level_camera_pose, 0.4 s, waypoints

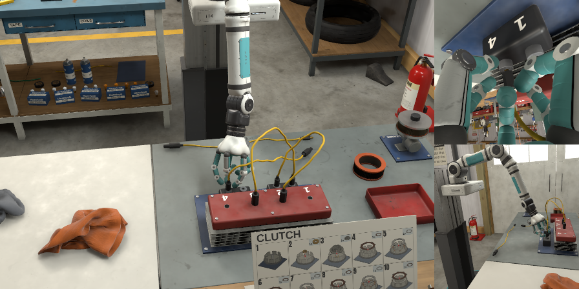R 39 1068 1197, -13 84 -53, 16 -51 -85, 35, tips 0 -31 147, 26 -8 108, 14 20 147, 12 -17 93, -23 -8 147. Base. Camera 1164, 0 61 79, 100 0 0
R510767549487584447516449415035t500500500i500500500m500500500r500500500l500500500 B500500500

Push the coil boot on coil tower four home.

R510763547475579444522448417035t500499501m500500499
